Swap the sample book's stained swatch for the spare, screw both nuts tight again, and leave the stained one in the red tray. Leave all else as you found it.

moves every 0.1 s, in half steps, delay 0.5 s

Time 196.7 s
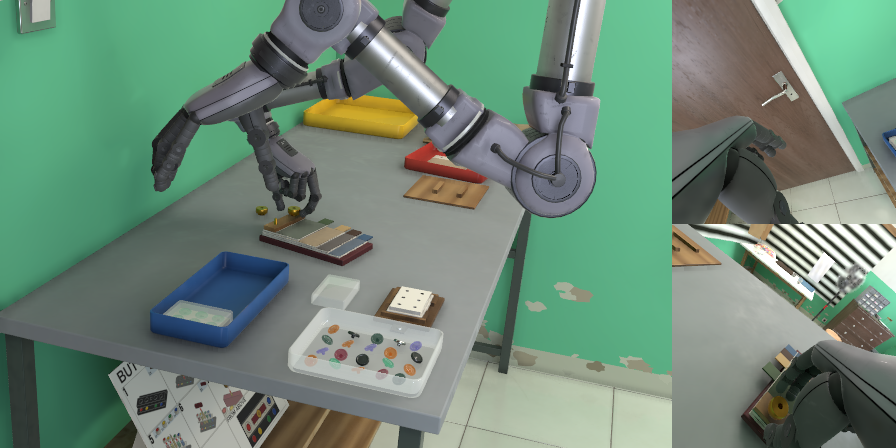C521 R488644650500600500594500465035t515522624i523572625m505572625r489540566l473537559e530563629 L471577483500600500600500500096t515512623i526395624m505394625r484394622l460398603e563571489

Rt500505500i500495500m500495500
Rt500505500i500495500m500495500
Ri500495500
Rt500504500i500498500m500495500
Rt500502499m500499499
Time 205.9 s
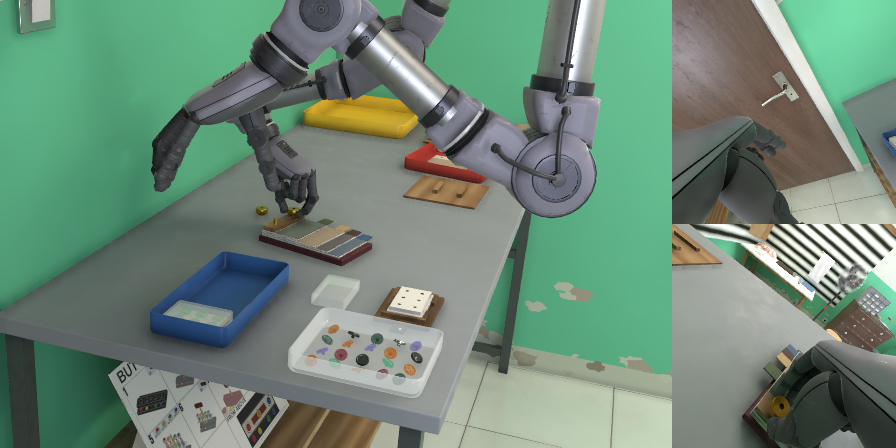C521 R488645650500600500594500465019t515529625i522564626m505562626r489540566l473538559e529562629 L471577483500600500600500500096t515512623i526395624m505394625r484394622l460398603e563571489

R500500500500520500500r500500497
R500500500502564501500r500500497l500500498
R501500503502598501500l500500498
R501500503499612502500t502513497i499492498m500494498r500500497l500500498
R502500501497614501500t503515496m500493497l500500498
R503500499497614501500t503516495i499491497m500492497r500501497l500501498
R503500499499616502500l500501498
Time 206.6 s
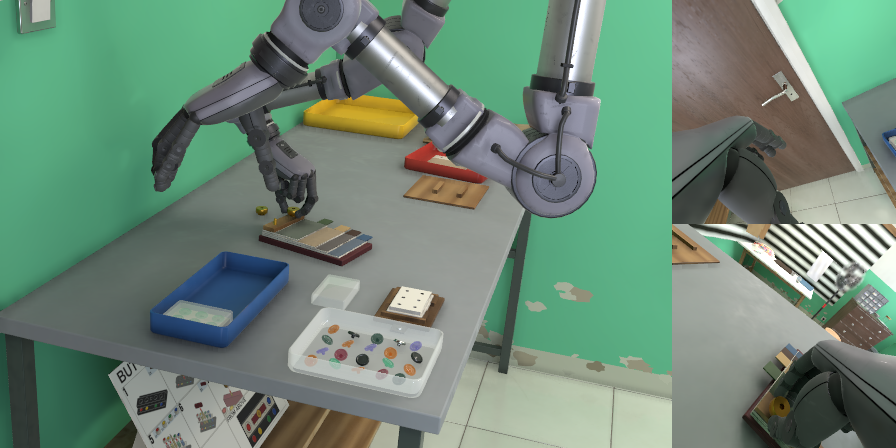C521 R488645650500600500590500455018t514530624i522563625m505562625r489540562l473538556e531562632 L471577483500600500600500500096t515512623i526395624m505394625r484394622l460398603e563571489

R503500499499614502500r500501498l500501498
R501500498498614504500t503516495r500501498l500501498
R501500498498614504500
R501500498498614504500
R501500498498610504500
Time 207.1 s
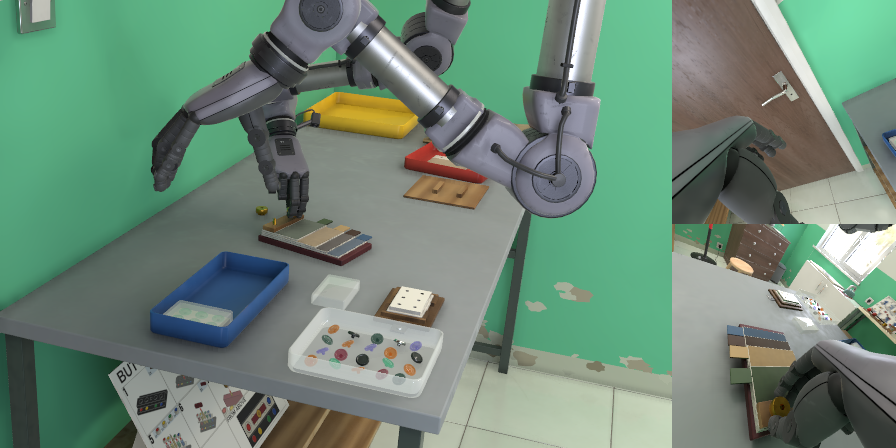C521 R488645650501600501511501401017t514530624i522563625m505562625r488541558l473538553e552562649 L471577483500600500600500500096t515512623i526395624m505394625r484394622l460398603e563571489

R502498496501608503500
R502498496501602503500
R500498496501598503500
R499498497503596504500
R497498496504594502500
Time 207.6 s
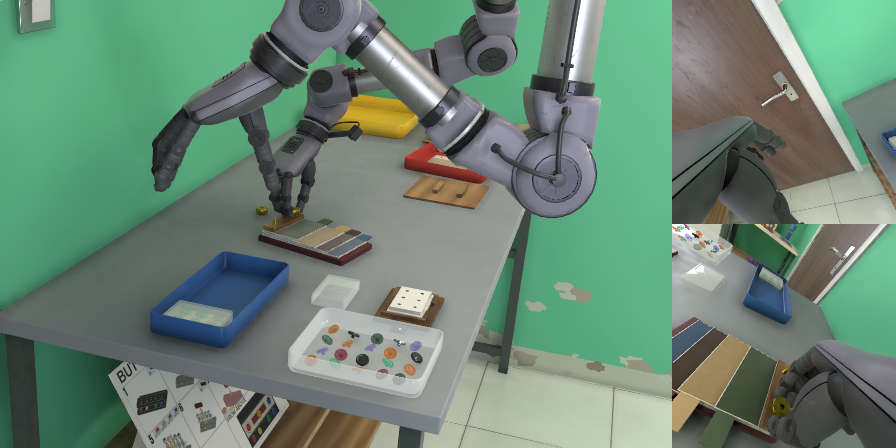C521 R488645650501600500420501440017t515530624i522563625m505561625r488542556l472539551e579562649 L471577483500600500600500500096t515512623i526395624m505394625r484394622l460398603e563571489

R497500496502600501500
R496498498502604501500
R496498498504612502500
R496498498504616500500
R496498498503614499500
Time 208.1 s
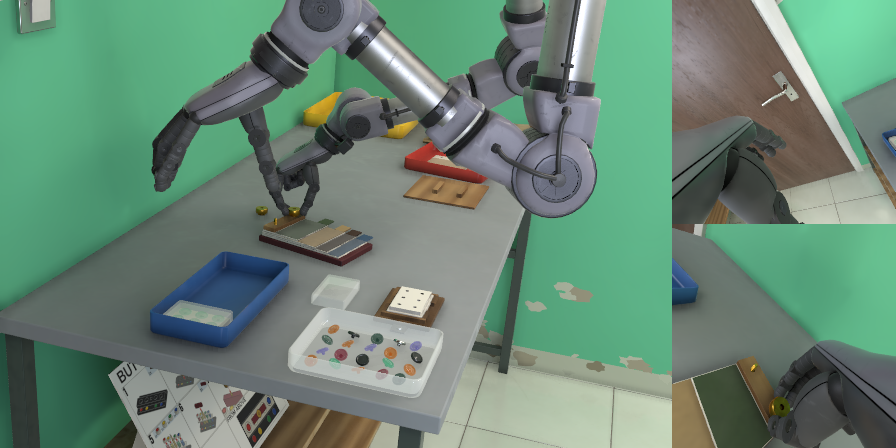C521 R489645650501600499403501525017t515530624i522563625m505562625r488542556l472539551e586568628 L471577483500600500600500500096t515512623i526395624m505394625r484394622l460398603e563571489

R497498501503612499500
R497498501501612498500
R498498499501614498500
R498498499501616498500
R500498500501614498500
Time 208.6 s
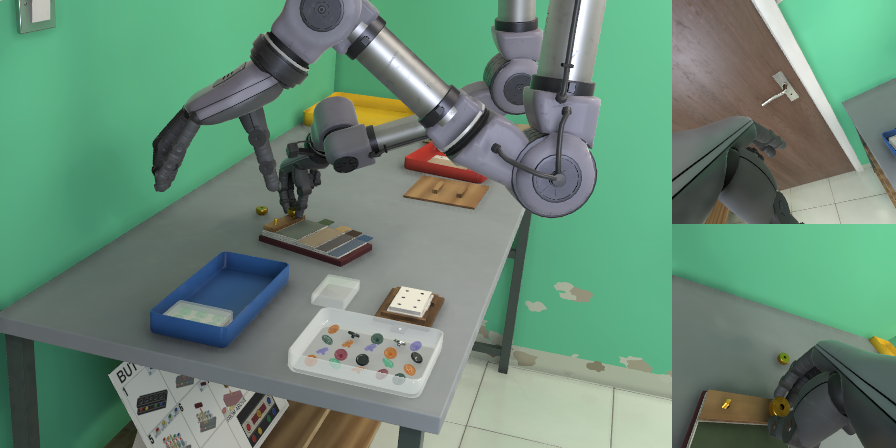C521 R488645649500600499467500594017t515530624i522563625m505561625r488542556l472539551e571572613 L471577483500600500600500500096t515512623i526395624m505394625r484394622l460398603e563571490

R500498500499614497500
R500498500499614497500
R500496500499588497500
R500496500499548497500
hold
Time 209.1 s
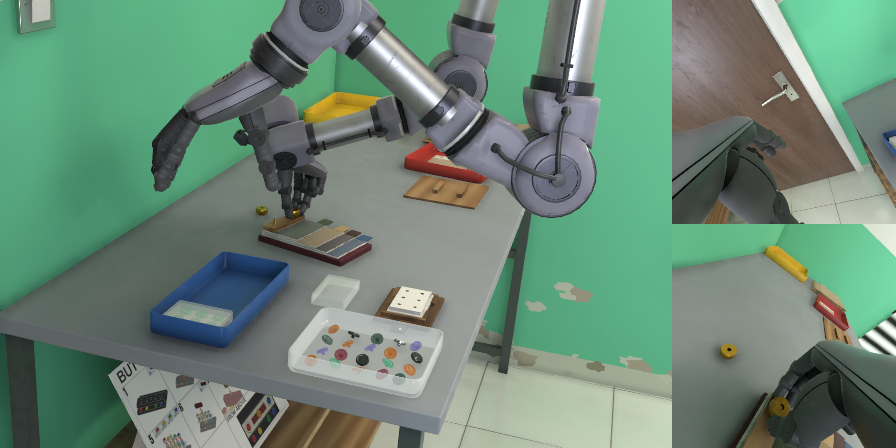C521 R488645649499600500563501578017t515530624i522563625m505561625r488542556l472539551e545570613 L471577483500600500600500500096t515512623i526395624m505394625r484394622l460398603e563571489

Rt502511497i499494499m500495498r500501500l500501499
hold
Rl500501500
Rm500495498
R499498502
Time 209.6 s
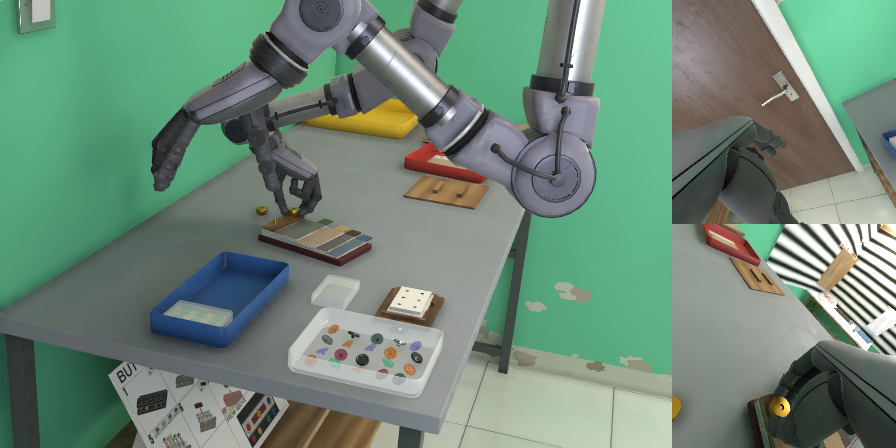C521 R488645650500600501599500517017t515530624i522563625m505561625r488542556l472539551e533565620 L471577483500600500600500500096t515512623i526395624m505394625r484394622l460398603e563571489

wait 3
R497496501500498500500t501506499i500496499m500497499
R497494501500494500500t501500500i500499500m500499500
R498494499500482500500t500499500i500501500m500501500
R501496498500464500500i500501500
R501498498500434500500t499500500i500501500m500502500
R501500498500406500500t500499500i500502500
R503502499500394500500t500495500i501505500m500506500
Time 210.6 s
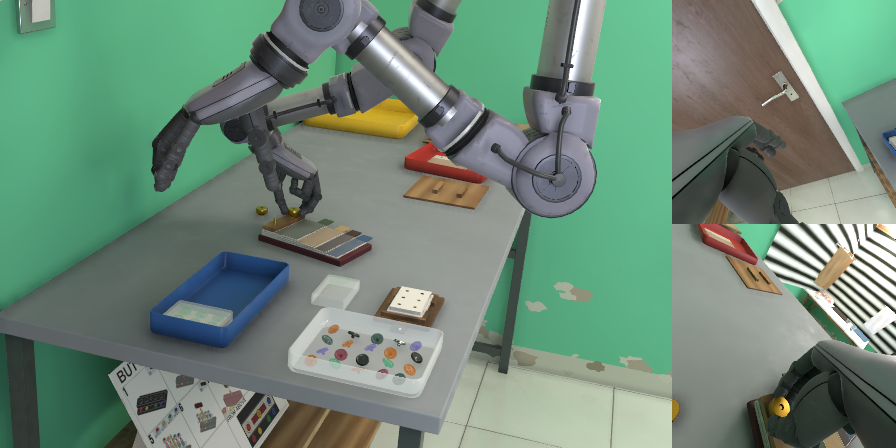C521 R488644650500600500598500518018t515530624i522563626m505562625r488543556l472541551e533565620 L471577483500600500600500500096t515512623i526395624m505394625r484394622l460398603e563571489

R503502499502392501500t500493500i501509499m500508500r500498505l500498504
R501502498502390501500t500495500i501506500r500499505l500499504
R501500498500388500500i500503500r500499505l500499504
R501500498499388502500r500499505l500499504
R502500501501390503500i500499500r500499505l500499504
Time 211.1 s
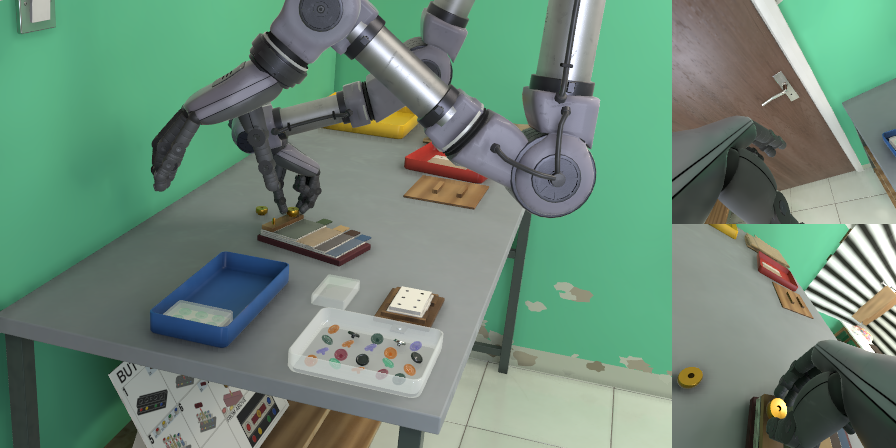C521 R488643650500600500574500567022t515528624i522566626m505564626r488543556l472541551e546570613 L471577483500600500600500500096t515512623i526395624m505394625r484394622l460398603e563571489

R502500501501390503500r500499504l500499503
R500500500499388502500l500499502
R502500501499390502500
R502500501499392502500
R502498501499396502500
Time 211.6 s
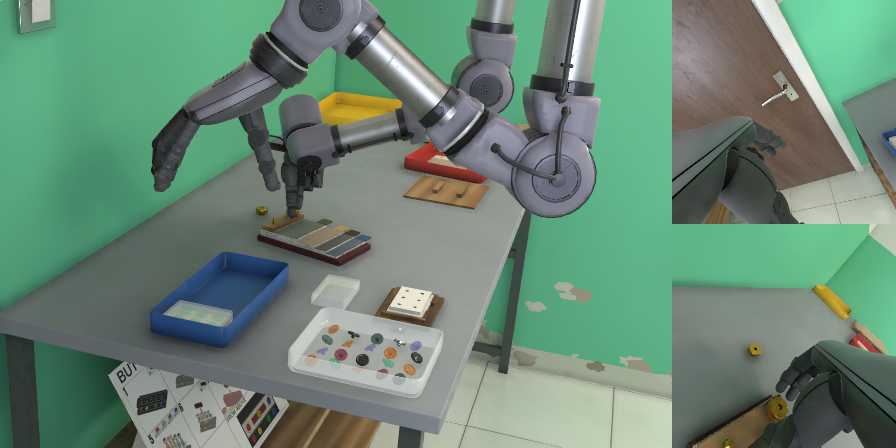C521 R488644649501600500484500599035t515522624i523573626m505572626r489541563l473539557e571572612 L471577483500600500600500500096t515512623i526395624m505394625r484394622l460398603e563571489

R499498502497400501500
R499498502497406501500
R500498500497406501500
R500498500497400501500
R497498501496396498500
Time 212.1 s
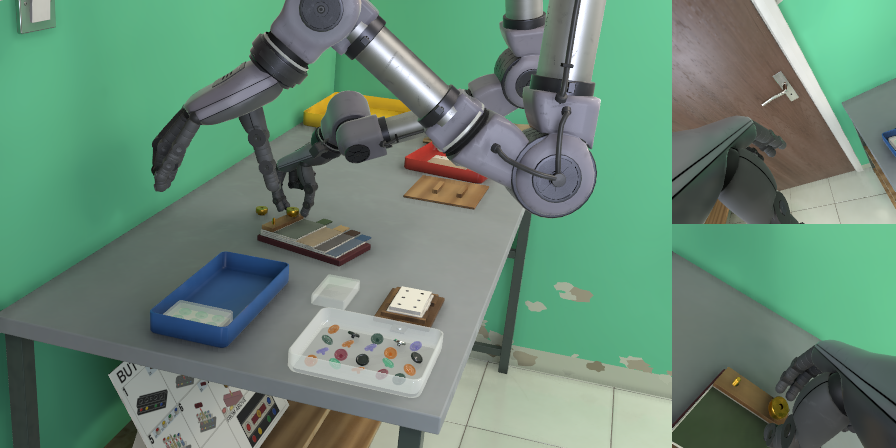C521 R488644649501600501408501540035t515522624i523572626m505572626r489540566l473538559e586568628 L471577483500600500600500500096t515512623i526395624m505394625r484394622l460398603e563571489

R497498501496390498500
R497496501496390498500
R500498500496388498500
R498498499496390498500
R498498499496388498500
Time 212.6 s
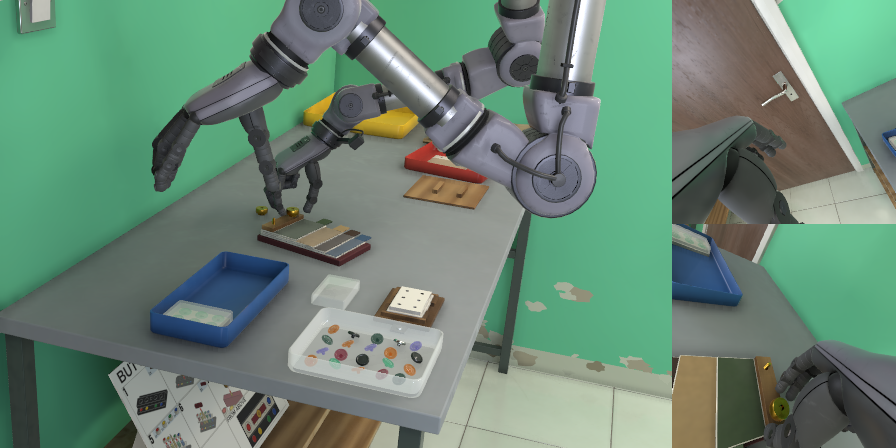C521 R489644649500600502411501454035t515522624i523572626m505572626r489540566l473538559e579562649 L471577483500600500600500500096t515512623i526395624m505394625r484394622l460398603e563571489

R498498499499390497500
R498498499500390496500
R499498497500392496500
R497498496500390496500
R499498497502388496500
